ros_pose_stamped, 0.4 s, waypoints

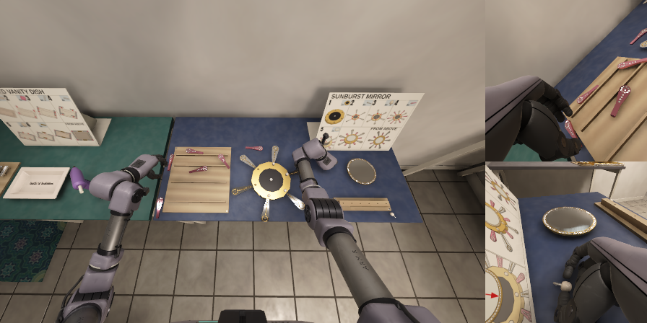R 594 -447 -10, 45 -23 -86, -63 -77 -12, 9, tips 16 30 109, 22 64 110, 5 44 74, -11 40 66, -27 38 60. L 472 351 134, 14 -3 -99, -96 26 -14, 34, tips 15 -22 125, 23 -72 125, 5 -71 125, -11 -40 66, -27 -38 59. Base. Head 0 66. Camera 220 0 786, 41 0 -91, 0 -100 0
right_pose: {position: {x: 0.5944, y: -0.4474, z: -0.0099}, orientation: {x: 0.904, y: -0.338, z: 0.260, w: 0.031}}
right_gripper: {position: 0.0091}
right_thumb: {thumb_x: 0.0158, thumb_y: 0.0295, thumb_z: 0.1087}
right_index: {index_x: 0.0224, index_y: 0.0636, index_z: 0.1095}
right_middle: {middle_x: 0.0050, middle_y: 0.0436, middle_z: 0.0743}
right_ring: {ring_x: -0.0113, ring_y: 0.0400, ring_z: 0.0663}
right_little: {little_x: -0.0270, little_y: 0.0375, little_z: 0.0599}
left_pose: {position: {x: 0.4716, y: 0.3508, z: 0.1344}, orientation: {x: -0.607, y: 0.792, z: -0.056, w: 0.045}}
left_gripper: {position: 0.0345}
left_thumb: {thumb_x: 0.0150, thumb_y: -0.0222, thumb_z: 0.1246}
left_index: {index_x: 0.0227, index_y: -0.0718, index_z: 0.1255}
left_middle: {middle_x: 0.0050, middle_y: -0.0715, middle_z: 0.1252}
left_ring: {ring_x: -0.0113, ring_y: -0.0397, ring_z: 0.0658}
left_little: {little_x: -0.0271, little_y: -0.0377, little_z: 0.0590}
base: {forward: 0.0000, left: 0.0000, turn_left: 0.000}
head: {pan: 0.001, tilt: 1.150}

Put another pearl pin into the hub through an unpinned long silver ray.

right_pose: {position: {x: 0.5941, y: -0.4473, z: -0.0099}, orientation: {x: 0.905, y: -0.336, z: 0.260, w: 0.030}}
right_gripper: {position: 0.0014}
right_thumb: {thumb_x: 0.0159, thumb_y: 0.0322, thumb_z: 0.1086}
right_index: {index_x: 0.0222, index_y: 0.0566, index_z: 0.1095}
right_middle: {middle_x: 0.0050, middle_y: 0.0437, middle_z: 0.0747}
right_ring: {ring_x: -0.0113, ring_y: 0.0400, ring_z: 0.0664}
right_little: {little_x: -0.0273, little_y: 0.0377, little_z: 0.0595}
left_pose: {position: {x: 0.4716, y: 0.3509, z: 0.1345}, orientation: {x: -0.607, y: 0.792, z: -0.056, w: 0.045}}
left_thumb: {thumb_x: 0.0151, thumb_y: -0.0217, thumb_z: 0.1247}
left_index: {index_x: 0.0231, index_y: -0.0718, index_z: 0.1255}
left_middle: {middle_x: 0.0050, middle_y: -0.0715, middle_z: 0.1251}
left_ring: {ring_x: -0.0114, ring_y: -0.0397, ring_z: 0.0658}
left_little: {little_x: -0.0274, little_y: -0.0380, little_z: 0.0584}
